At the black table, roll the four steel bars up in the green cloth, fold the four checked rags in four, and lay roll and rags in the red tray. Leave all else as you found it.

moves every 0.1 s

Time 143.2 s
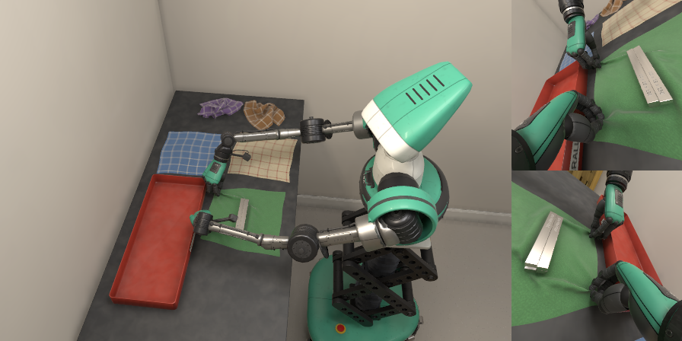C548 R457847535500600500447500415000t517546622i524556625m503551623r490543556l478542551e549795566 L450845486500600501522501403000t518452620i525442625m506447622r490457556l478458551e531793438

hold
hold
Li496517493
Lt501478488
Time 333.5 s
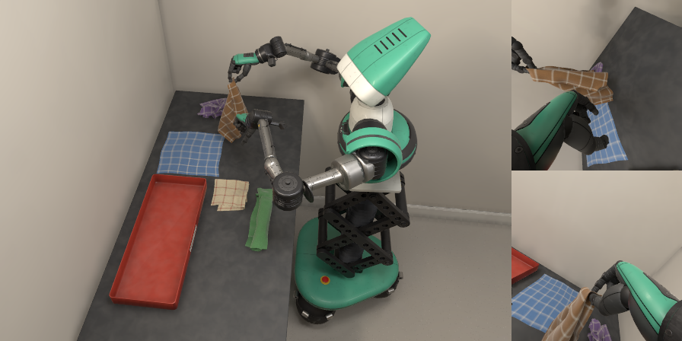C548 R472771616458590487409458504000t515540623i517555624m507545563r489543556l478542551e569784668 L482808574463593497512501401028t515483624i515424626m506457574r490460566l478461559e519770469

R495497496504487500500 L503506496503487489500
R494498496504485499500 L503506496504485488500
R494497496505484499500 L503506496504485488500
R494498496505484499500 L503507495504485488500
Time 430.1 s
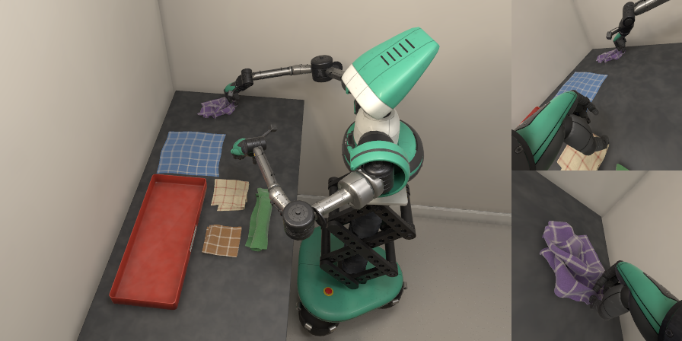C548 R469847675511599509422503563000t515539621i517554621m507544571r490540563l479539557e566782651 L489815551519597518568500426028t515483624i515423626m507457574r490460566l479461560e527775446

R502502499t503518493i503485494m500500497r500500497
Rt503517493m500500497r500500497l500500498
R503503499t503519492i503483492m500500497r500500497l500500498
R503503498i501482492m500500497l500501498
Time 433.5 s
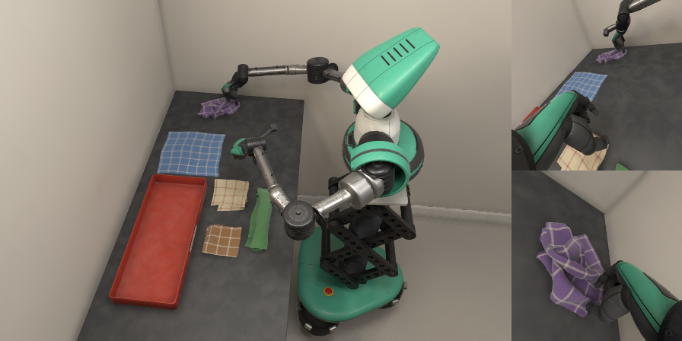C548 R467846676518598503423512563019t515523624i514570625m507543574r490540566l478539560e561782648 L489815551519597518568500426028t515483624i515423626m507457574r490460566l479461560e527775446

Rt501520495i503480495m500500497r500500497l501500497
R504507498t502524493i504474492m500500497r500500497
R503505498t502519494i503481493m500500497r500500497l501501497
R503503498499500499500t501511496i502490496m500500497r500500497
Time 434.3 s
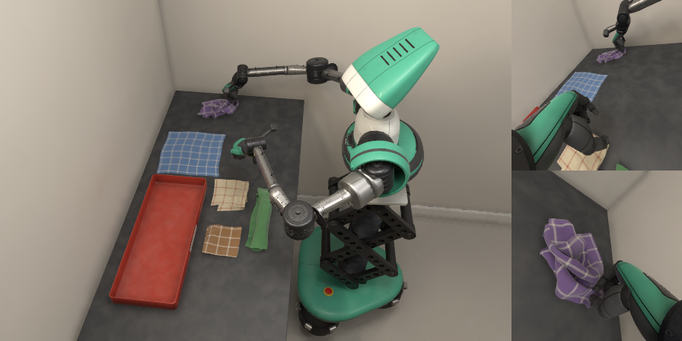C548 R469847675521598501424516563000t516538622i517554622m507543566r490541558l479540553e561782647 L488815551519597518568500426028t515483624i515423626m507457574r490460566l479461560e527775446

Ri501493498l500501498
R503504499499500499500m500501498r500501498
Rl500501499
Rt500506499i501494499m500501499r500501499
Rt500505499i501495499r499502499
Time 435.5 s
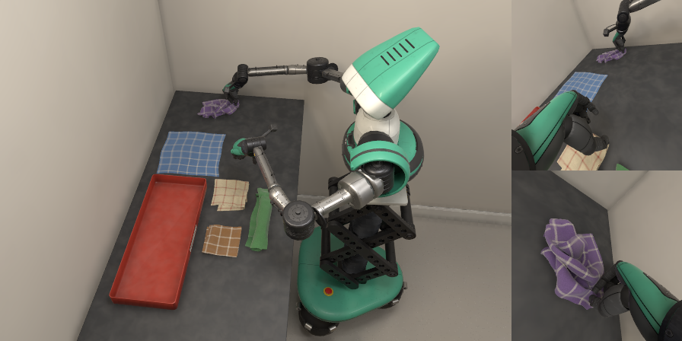C548 R469846674521598500424516562000t516538623i517553624m507545566r490542558l479541553e561782648 L489815551519597518568500426028t515483624i515423626m507457574r490460566l479461560e527775446

Rm500500498r500501498l500501498
Rt500511496i501490496
hold
Rm500500499r500500499
Rt501512496
R503504500
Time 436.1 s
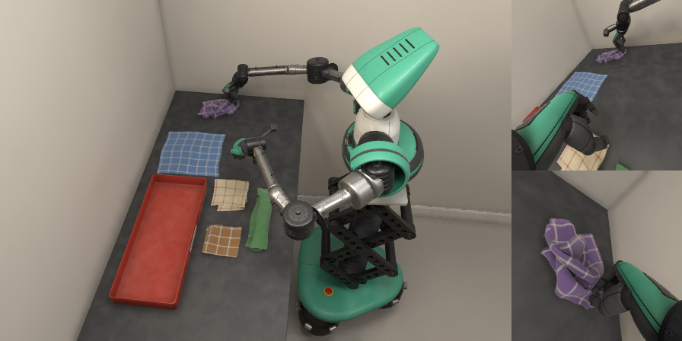C548 R469846674521598500424516562000t516538623i517553624m507545563r490543556l478542551e561782648 L489815551519597518568500426028t515483624i515423626m507457574r490460566l479461560e527775446

R503503499
R503500499501500501500
R503497498502500502500
R504493497502499503500
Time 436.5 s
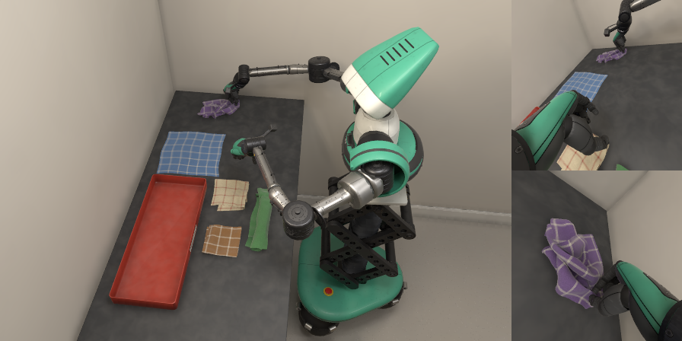C548 R470846674520598502423515563000t516538623i517553624m507545563r490543556l478542551e563782649 L488815551519597518568500426028t515483624i515423626m507457574r490460566l479461560e527775446

R505490495502499503500t500508497i501493497
R508489493501499504500t500504499i501497499
R512490490500499504500t500503499m500500501r500500501
R515491487499498504500t500504499l500499501
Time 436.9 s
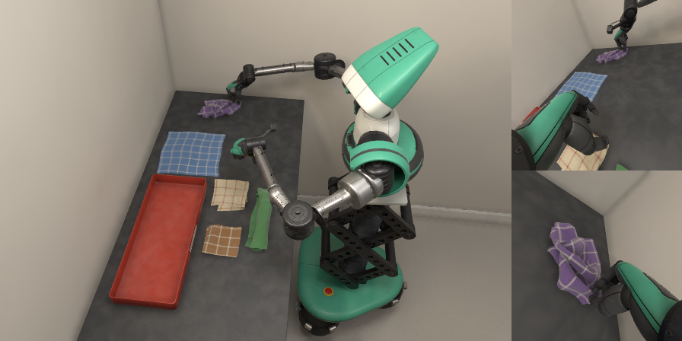C548 R473842671514599504422509562000t516538623i517553624m507545563r490543556l478542551e569780653 L488815551519597518568500426028t515483624i515423626m507457574r490460566l479461560e527775446

R517492485499498503500i500497499
R518492485499497503500t500505498i500495498
R518492484498497503500t500507498i500494498
R518492484498497504500t500508497i501492497m500500499r500500499l501501499
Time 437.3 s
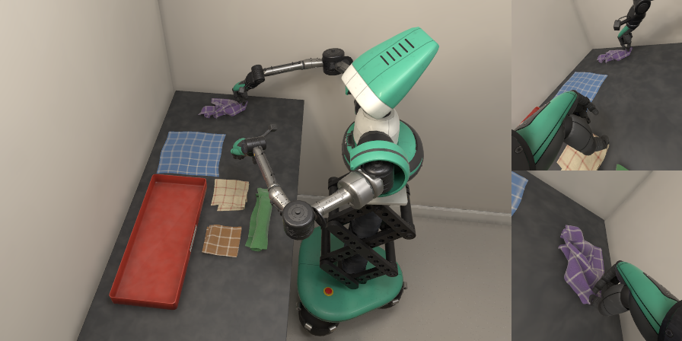C548 R480838664509600503419506558000t515538623i517553624m507545564r490543557l478541552e579778658 L488815551519597518568500426028t515483624i515423626m507457574r490460566l479461560e527775446

R519493484498497504500t501510497i502491497
R519492485498497504500t501511496i502490496
R518492485498497503500
R517493485498498503500t501511496i501489496
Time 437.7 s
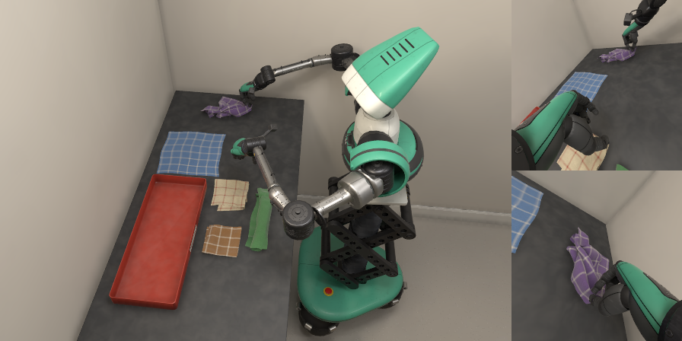C548 R487835658503600501416502555000t515539623i517553624m507545563r490543556l478542551e588775662 L488815552519597518568500426028t515483624i515423626m507457574r490460566l479461560e527775446

R515494486498498503500t501508497i501492497
R512495490t501505499i501495499
R508496494499499501500t501504499i501497499
R505498496500499501500m500500501r500500501l500499501
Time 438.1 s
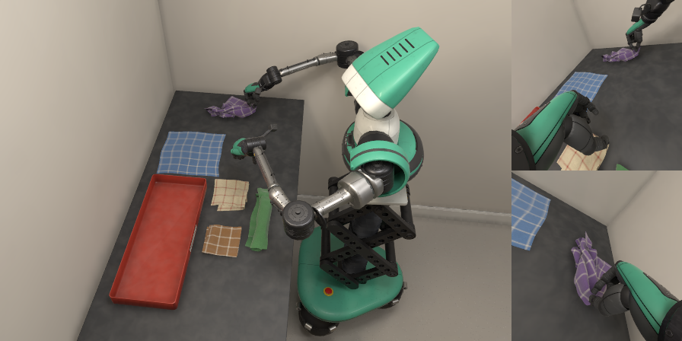C548 R491834654500600500416500554000t515538624i517553625m507545563r490543556l478542551e593772663 L488815551519597518568500426028t515483624i515423626m507457574r490460566l479461560e527775446

hold
Ri500496499m500500502
Rl501500501
Rr500500501
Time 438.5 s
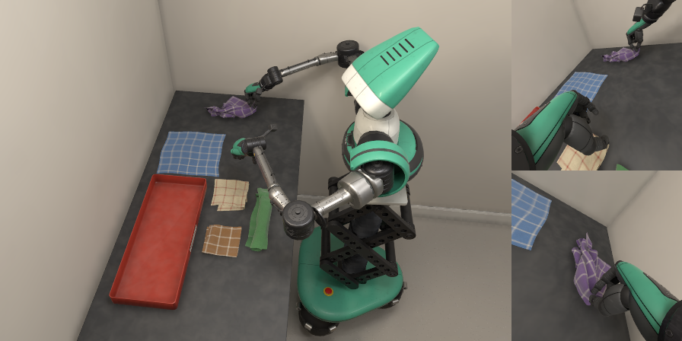C548 R491834654500600500415500553000t515538624i517553625m507545565r490543558l479541552e594772663 L488815552519597518568500426028t515483624i515423626m507457574r490460566l479461560e527775446

Rt501505499
hold
hold
Ri501495498
hold
Rt501505498
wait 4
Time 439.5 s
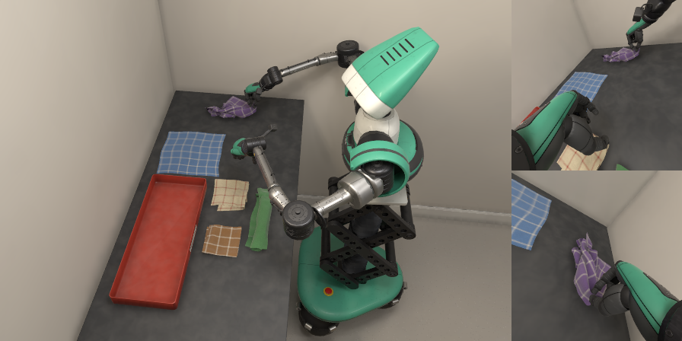C548 R491834654500600500415500553000t515538624i517553625m507545565r490543558l479541553e594772663 L488815552519597518568500426028t515483624i515423626m507457574r490460566l479461560e527775446

hold
hold
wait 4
Rt501505499
hold
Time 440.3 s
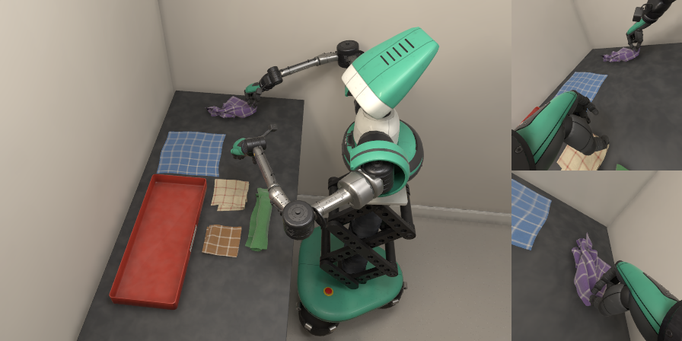C548 R491834654500600500415500553000t514538624i517553625m507545565r490543558l479541553e594772663 L488815552519597518568500426028t515483624i515423626m507457574r490460566l479461560e527775446

R501500498 L500500498
R502501496500501500500 L500499496
R504502491500502500500 L500499493
R507503487500503500500 L500499490500501500500
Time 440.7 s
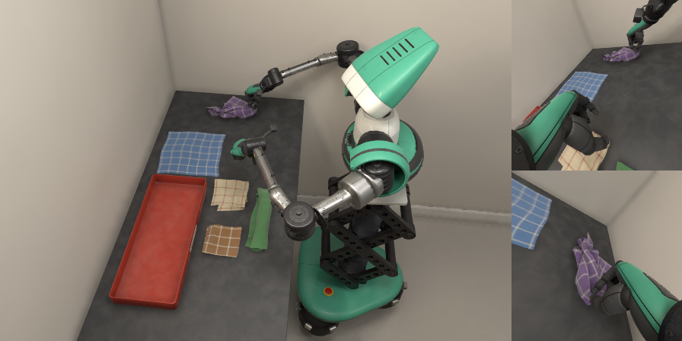C548 R492834652500600500416500555000t514539624i517553625m507545565r490543558l479541553e594772663 L488815550519597518568500426028t515483624i515423626m507457574r490460566l479461560e527775445

R509504481500504500500 L500499486500502500500
R511505478500505500500 L501498483500503500500
R512505475500505500500 L501498481500503500500
R512506475500506500500 L500498480500503500500e509495486
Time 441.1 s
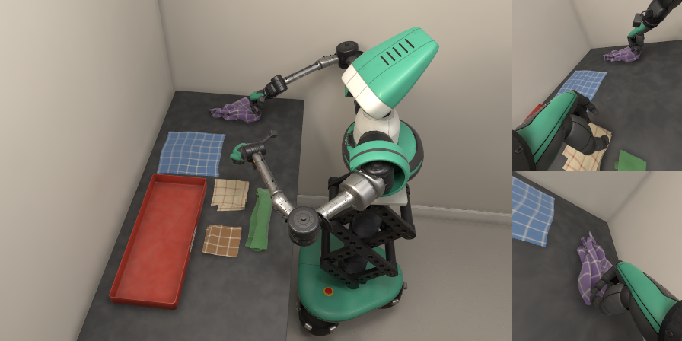C548 R497836643499600500420499560000t514539624i517553625m507545565r490543558l479541553e594773663 L489814543519597517565500424028t515483624i515423626m507457574r490460566l479461560e530775440

R512506474499506499500 L500498480500503500500
R511506474499506499500e493503499 L500498480500503500500
R510505474500505500500 L501499481500503499500
R508504473500505500500 L500499481
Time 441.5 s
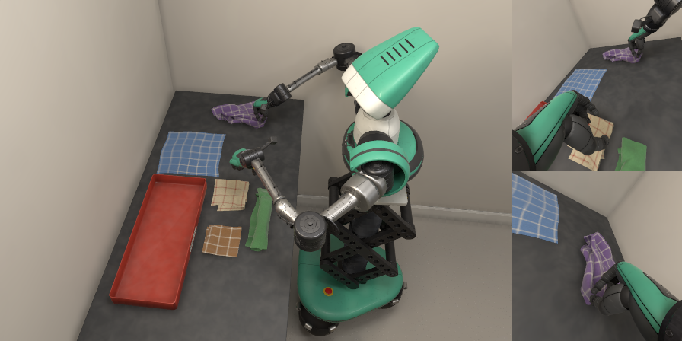C548 R501838633499600500425499566000t514539624i517553625m507545565r490543558l479541553e591775662 L489813535520597516562500421028t515483624i515423626m507457574r490460566l479461560e534773435

R506504472500506499500 L500498482500502500500
R503503472500506499500 L501499482500503500500
R500502471500506500500 L501499482500503500500
R499502471500506500500 L500499482500503500500
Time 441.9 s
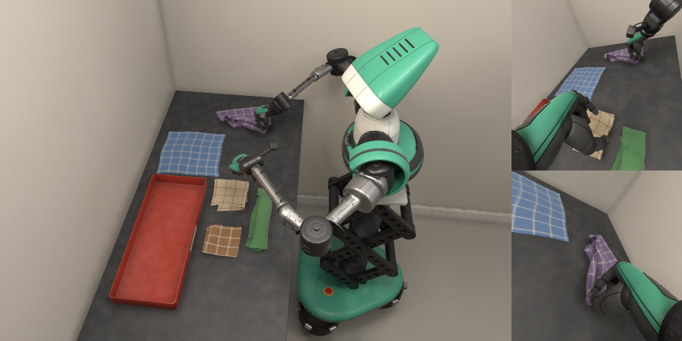C548 R502840623500600500430500572000t514539624i517553625m507545565r490543558l479541553e585780660 L489813529521597516559500420028t515483624i515423626m507457574r490460566l479461560e538773430

R499501471500506500500 L500498483
R499501471500506500500 L500498483499502500500
R499501471500506500500e474512485 L500498483499502499500
R498502471500507499500e474511485 L500499484500503499500
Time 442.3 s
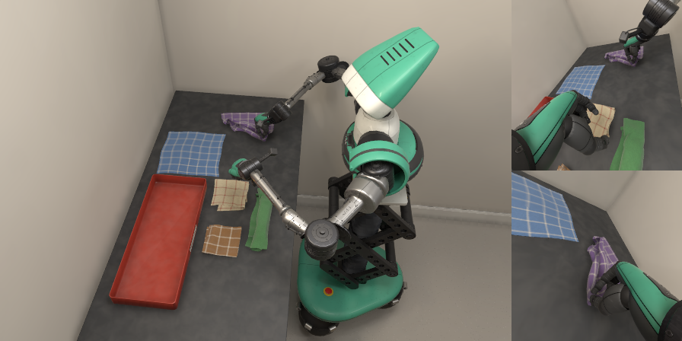C548 R501840610500600500438500578000t514539624i517553625m507545565r490543558l479541553e575785655 L489812521521597514557500418028t515483624i515423626m507457574r490460566l479461560e541773427

R497501471500506500500 L500499484
R497502471500505500500 L500499485500502500500
R495501472500504500500 L500499487
R493501472500504500500 L500499489
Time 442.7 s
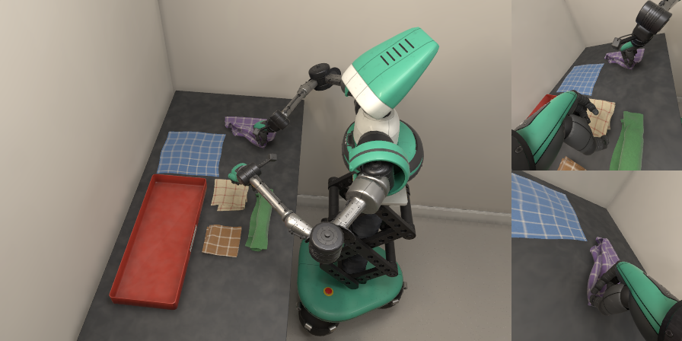C548 R500841598500600500443500582000t514539624i517553625m507545565r490543558l479541553e566790648 L489812515522597514555500416028t515483624i515423626m507457574r490460566l479461560e544772424

R491501472500504500500 L499499490
R491501472500503500500 L499500491
R491501472500503500500 L499500491
R490501472500503500500e479505476 L499500492
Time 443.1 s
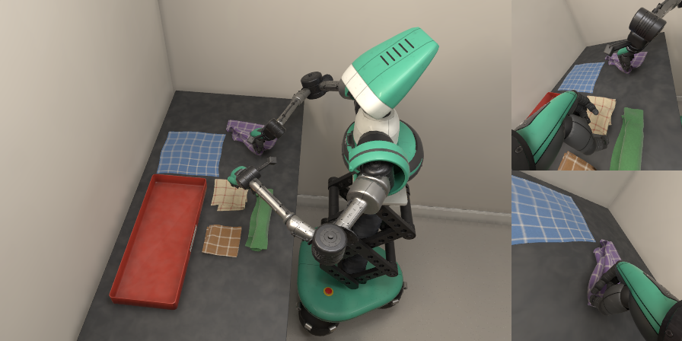C548 R496842587500600500447500585000t514539624i517553625m507545565r490543558l479541553e557795638 L488812512522597514555500416028t515483624i515423626m507457574r490460566l479461560e546772423

R490501472500503500500 L499499492
R490501473500503500500t502506498i501494498 L499500492
R491501473500503500500t502505499i501495499 L499500492
R491501474500503501500 L500500492
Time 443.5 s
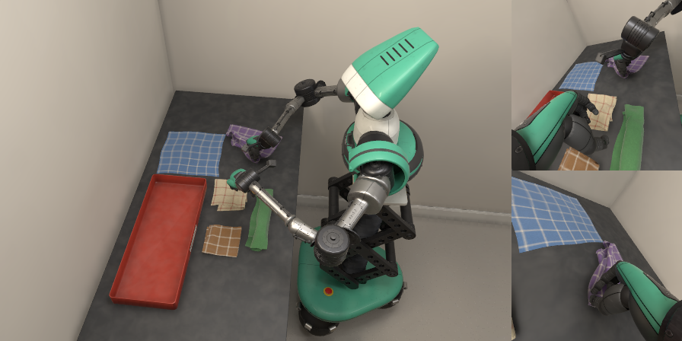C548 R492842576500600500451500587000t514538624i517553625m507545565r490543558l479541553e550797628 L488812509522597514555500416028t515483624i515423626m507457574r490460566l479461560e548772421

R492501477500502501500i500495498 L500500493
R494501481500502500500t501506498i500495498e489499482 L500500494
R495500487 L499499496
R497499492t502506498i501494498 L499499497
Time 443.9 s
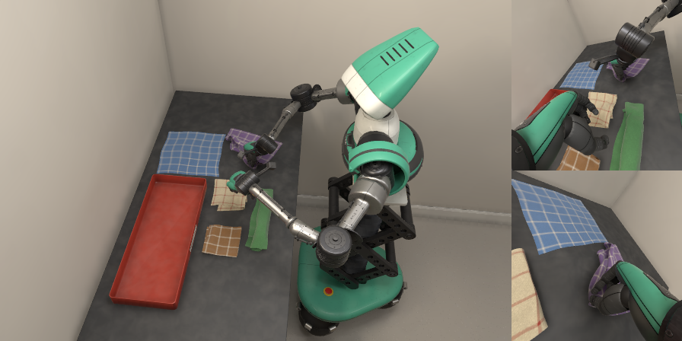C548 R489843569500600500453500588000t514538624i516553625m507545565r490543558l479541553e545797620 L488812506522597514555500416028t515483624i515423626m507457574r490460566l479461560e549772421

R499500496
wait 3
Rt502510497i501491497
Rt503515495i503486494
Rt503514495i502487495
R500500500t502508497i501494497m500499503r500498503l500499502
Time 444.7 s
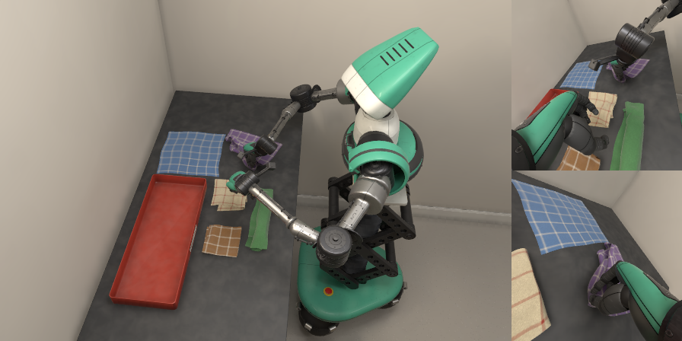C548 R489843569500600500453500588000t514539624i518552625m507545565r490543558l479541553e545797619 L488812506522597514555500416028t515483624i515423626m507457574r490460566l479461560e549771420

Rt501501500i499502500m500499507r500499503l500499503
Rt501498501i499505501m500499507r500497505l501498504
Rt502497501i499505501m500500506l501498503
Rr500499503l500499503
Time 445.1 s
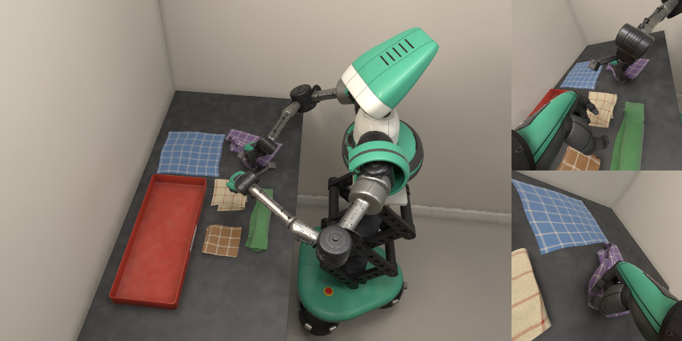C548 R489843569500600500453500588000t515537625i516557626m507543573r490539563l479539557e545797619 L488812506522597514555500416028t515483624i515423626m507457574r490460566l479461560e549771420

Rt500496500i499504500r500500502
hold
R500500500i500501500r500501501l500501501
Rr500501501
Rt500497500i500503500
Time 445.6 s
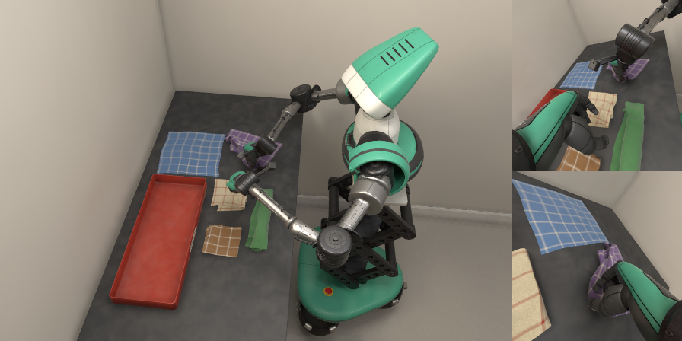C548 R489843569500600500453500588004t515533625i516560626m507544575r490540565l479539559e545797619 L488812506522597514555500416028t515483624i515423626m507457574r490460566l479461560e549771421

hold
Rt500498500
hold
Rt500497500i499503500
hold
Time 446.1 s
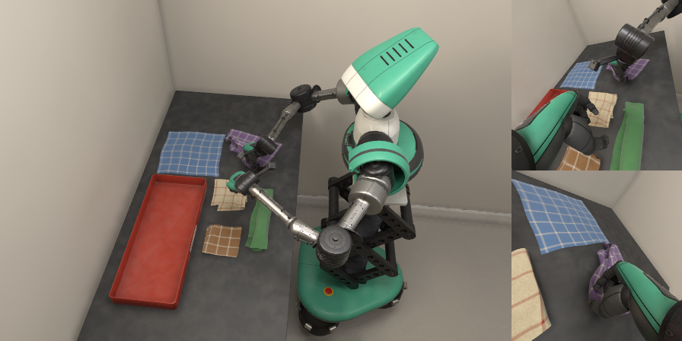C548 R489843569500600500453500588009t515530625i515563626m507544575r490540566l479539559e545797619 L488812506522597514555500416028t515483624i515423626m507457574r490460566l479461560e549771421

Rt500497500i499503500 L500500501499501502500
R500497501500499500500t500497500i500503500 L499499503497502504500
R501493501500497500500i500503500 L498499505495503508500
R501489501500495500500t500497500i500504500 L496499507493503511500e495494503
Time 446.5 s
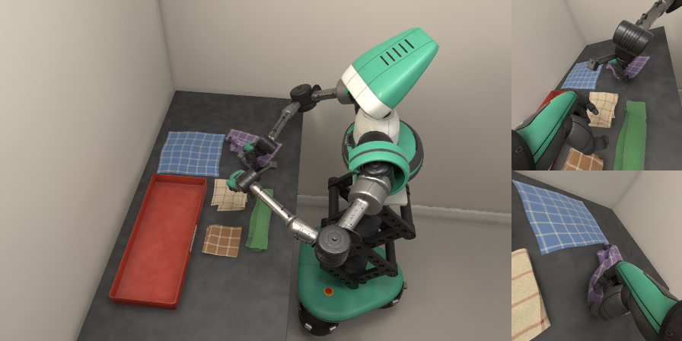C548 R489842569500600500451500587014t515526625i515567626m507544575r490540566l479539559e545797620 L487812507517598510553500415028t515483624i515423626m507457574r490460566l479461560e548771421

R501487502500494500500 L496499509492504514500
R500486502500493500500t500496500i500503500 L495499510491504515500
R501487502500492500500i500503500 L495500511491505514500
R501489502500489500500t501497500 L494500512493505512500
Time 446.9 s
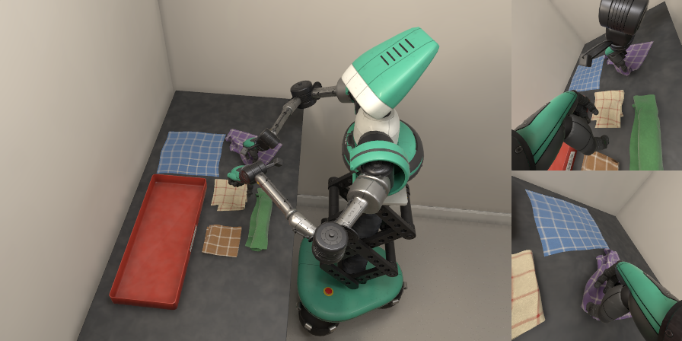C548 R490837569500600500443500582020t514523625i515571626m507544575r490540566l479539559e545794623 L484812510498600498548499412028t515483624i515423626m507457574r490460566l479461560e546770423

R501491503500486500500i500502500 L493501512495505509500
R502493503500483500500 L494501514497505505500
R503495504500481500500t500499500e508490520 L493501514498506503500
R504496504500480500500e510489521 L493501515499506503500
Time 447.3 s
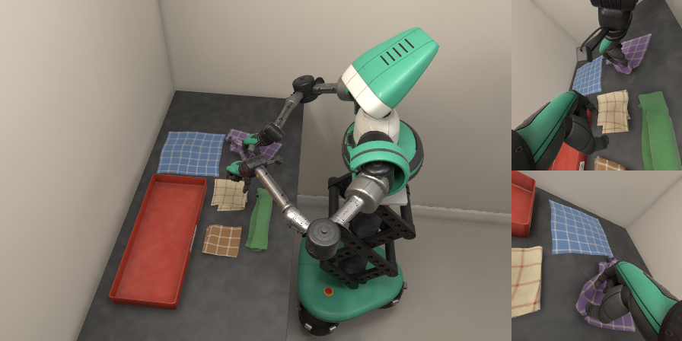C548 R490834571500600500427500568022t515521625i515573626m507544575r490540566l479539559e548791629 L481813515489599493541498409028t515483624i515423626m507457574r490460566l479461560e541770426

R504496504500480499500t500499500i500501500 L493502514499505503500
R503495504500480499500 L493501515499505503500
R503495504499480500500t500499500 L493502514499505503500
R503495504499480500500 L493501515500506503500
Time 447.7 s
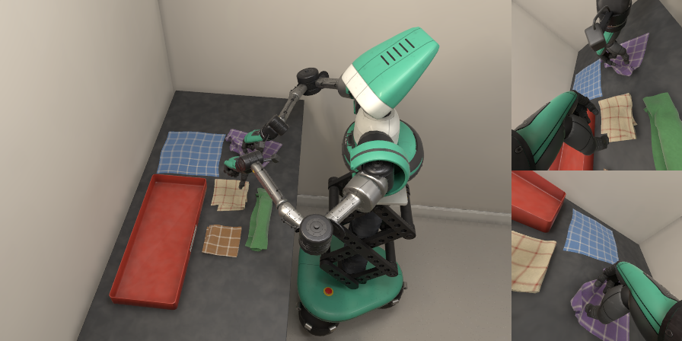C548 R491832572501600500411501545023t515520625i515574626m507544575r490540566l479539559e552788637 L478813521485599493535498406028t515483624i515423626m507457574r490460566l479461560e537771431

R503495504499480500500t500499500i500501500 L493501514500506502500
R503496504500480499500 L493501515499505502500
R503496504500480500500t500499500 L493501515499505503500
R503496504500480500500 L493502515499505503500
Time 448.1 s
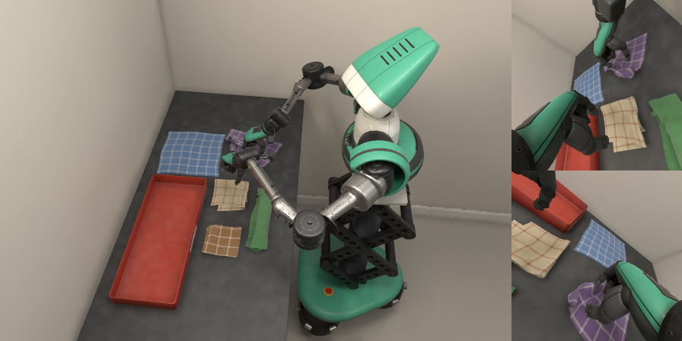C548 R493831574501600500402501519025t515520625i515574626m507544575r490540566l479539559e558785644 L475814527481598493528498404028t515483624i515423626m507457574r490460566l479461560e533772436

R504495504499480500500t500499500i500501500 L493502514499506503500
R504495504499480499500e514489515 L493502515499506502500
R505496504500480500500e514489514 L494502517500505502500
R505497504500480500500 L495503520500505502500
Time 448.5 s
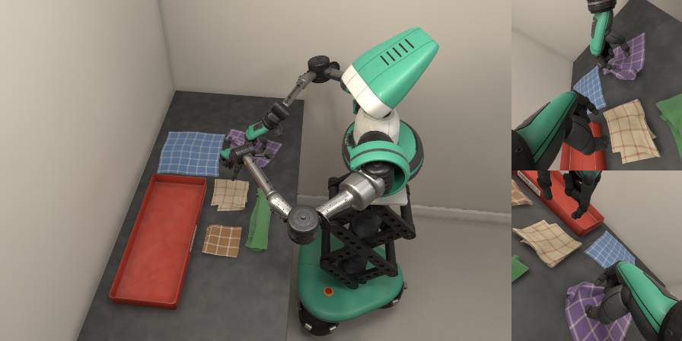C548 R494829575501600501400501491026t515519625i515575626m507544575r490540566l479539559e564781650 L472815533478597493520498402028t515483624i515423626m507457574r490460566l479461560e529774441

R507498503501480501500t500499500 L496503523500505503500
R509499503501480501500 L497505526500505502500
R510500504501480501500 L498506527500505502500e490501520
R510500504501481501500 L497506527500505502500e490500521
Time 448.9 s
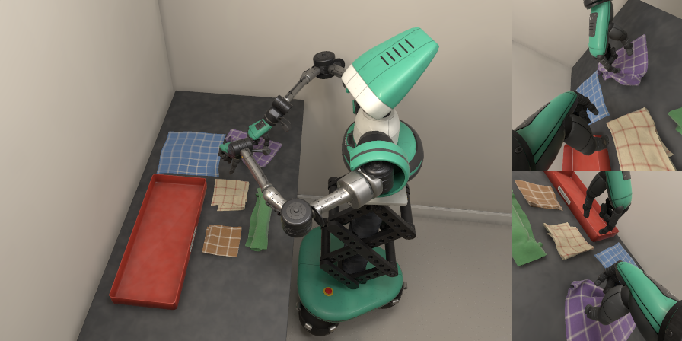C548 R497829577500600502407501464027t515518625i515575626m507544575r490540566l479539559e570779654 L470817543475597495513498401028t515483624i515423626m507457574r490460566l479461560e525775449

R509499503501481501500 L497504528500505502500
R510500503501480501500 L498505528500506502500
R510500504501480501500t500499500i500501500 L498505528500506502500
R510500504501480501500 L497506528501505502500
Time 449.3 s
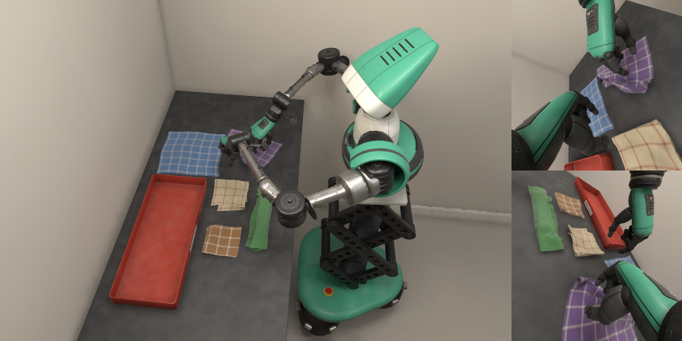C548 R500828578498600504418500443027t515518625i515575626m507544575r490540566l479539559e575777657 L469819553472596496506498400028t515483624i515423626m507457574r490460566l479461560e521776458

R510500503501480501500 L497505528501505502500
R509499504501480501500 L497505527500505502500
R510499503501480501500 L498505527500505502500
R510500504501480501500 L498506528500505502500
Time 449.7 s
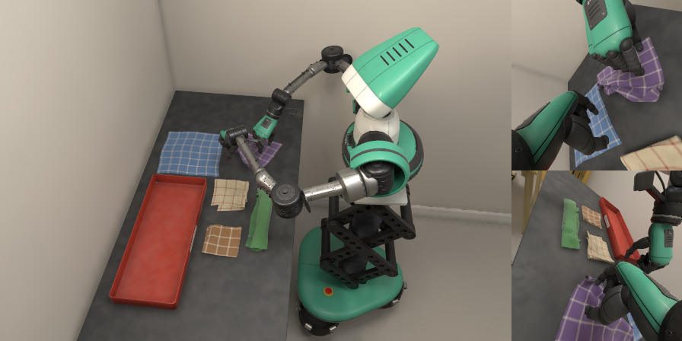C548 R505828580495600504439500420028t515517625i515576626m507544575r490540566l479539559e578775659 L468821565470595499499498400028t515483624i515423626m507457574r490460566l479461560e519777468

R510500503501480501500t500499500i500501500 L498505528500505503500
R510500503501480501500 L497505528500505503500
R510500503502481501500 L497505526501505502500e498499525
R509500504502482501500 L498504524501505502500
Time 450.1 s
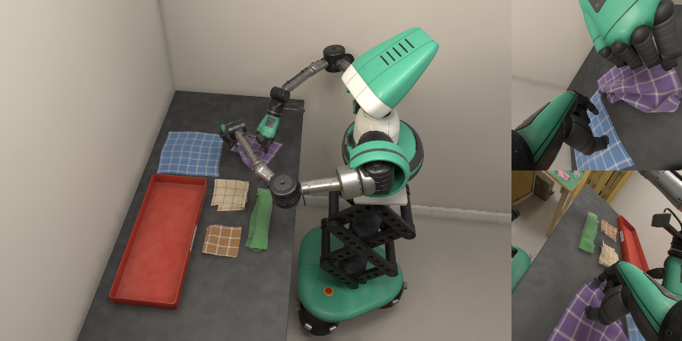C548 R509829581492600504463501407029t515517624i515577626m507544575r490540566l479539559e580775659 L466824577467595501491498400028t515483624i515423626m507457574r490460566l479461560e518778479

R507500503501485501500 L498503520500504502500t500499500
R505500502500490500500 L499503514
R503500501500494500500 L499502508500501500500
L500500503
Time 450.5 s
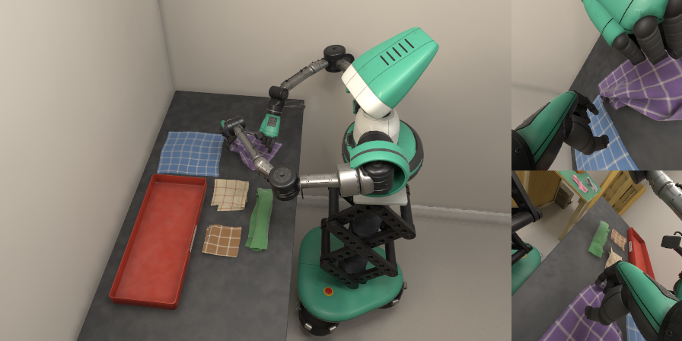C548 R510829582490599504478501403029t515517624i515577626m507544575r490540566l479539559e580775659 L466825583466594502488498401028t515483624i515423626m507457574r490460566l479461560e518778486

hold
hold
hold
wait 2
B501500496
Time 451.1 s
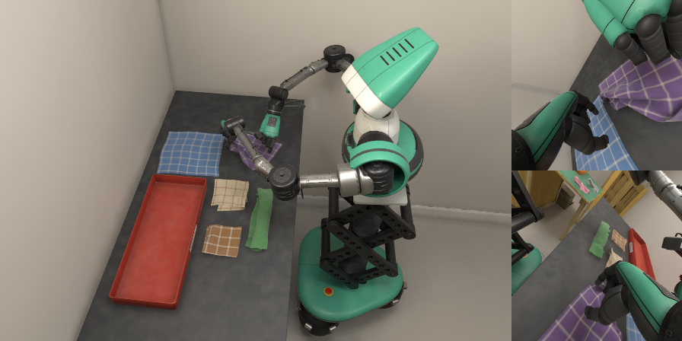C548 R511829582490599504479501402029t515517624i515577626m507544575r490540566l479539559e580775659 L466825583466594502488498401028t515483624i515423626m507457574r490460566l479461560e518778486

B504501483
B508502464
B512503448
B513503441
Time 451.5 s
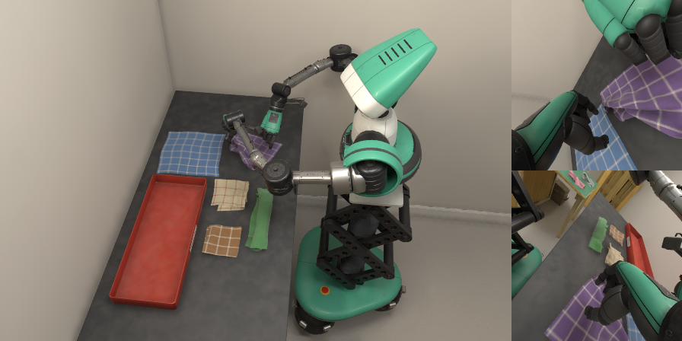C548 R512828589490599505471502404029t515517624i515577626m507544575r490540566l479539559e588775661 L468825594467594506479498402028t515483624i515423626m507457574r490460566l479461560e511778493

B513503444
B510502455
B506501474
hold
